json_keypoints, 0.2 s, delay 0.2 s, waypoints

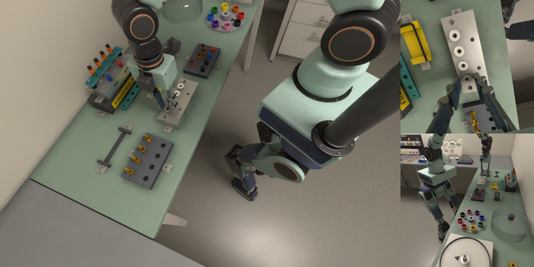R 315 324 928, 1 0 -100, -91 -42 -1, 32. Camera -26 465 1430, 35 -27 -90, -68 -73 -5
{"arm": {"points": [314.4, 324.1, 1047.9, 338.5, 335.3, 928.1, 291.7, 313.6, 927.8]}}

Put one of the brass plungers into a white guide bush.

{"arm": {"points": [296.8, 380.0, 1075.2, 315.9, 389.4, 955.4, 278.9, 373.0, 955.1]}}
